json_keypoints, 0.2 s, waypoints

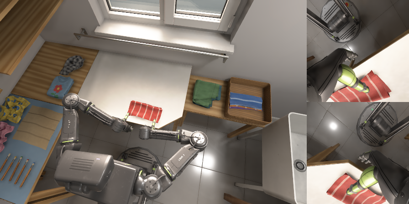R 373 -121 825, 79 0 -61, -61 1 -79, 96, tips 15 -10 124, 21 103 125, 4 103 125, -12 103 122, -28 101 104. L 374 73 826, 79 1 -61, 61 0 79, 96, tips 15 9 124, 21 -103 125, 4 -103 125, -13 -104 121, -28 -103 103. Base. Camera 144 -255 1887, 36 16 -92, 25 -97 -7
{"right": {"points": [277.4, -121.0, 898.3, 407.9, -121.4, 871.2, 337.3, -120.2, 779.2], "thumb": [15.1, -9.6, 123.8], "index": [21.4, 103.4, 124.8], "middle": [3.8, 103.3, 125.2], "ring": [-12.2, 103.5, 121.6], "little": [-27.7, 101.0, 104.1]}, "left": {"points": [279.4, 72.4, 899.6, 409.7, 73.4, 871.6, 338.4, 72.8, 780.1], "thumb": [15.3, 9.4, 123.9], "index": [21.1, -103.4, 125.0], "middle": [3.8, -102.8, 125.1], "ring": [-12.6, -103.8, 121.4], "little": [-28.2, -102.5, 103.3]}, "base": [0.0, 0.0, 0.000]}

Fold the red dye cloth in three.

{"right": {"points": [279.7, -120.4, 895.0, 410.0, -120.5, 867.1, 338.8, -119.0, 775.5], "thumb": [15.2, -9.7, 123.8], "index": [21.3, 103.6, 124.7], "middle": [3.8, 103.5, 125.2], "ring": [-12.1, 103.7, 121.5], "little": [-28.0, 102.5, 103.7]}, "left": {"points": [281.6, 73.4, 896.3, 411.8, 74.4, 867.6, 340.0, 73.7, 776.4], "thumb": [15.3, 9.7, 124.2], "index": [21.1, -103.3, 125.1], "middle": [3.8, -103.1, 125.1], "ring": [-12.6, -103.4, 121.3], "little": [-28.1, -102.8, 103.6]}, "base": [-0.2, 0.0, 0.000]}
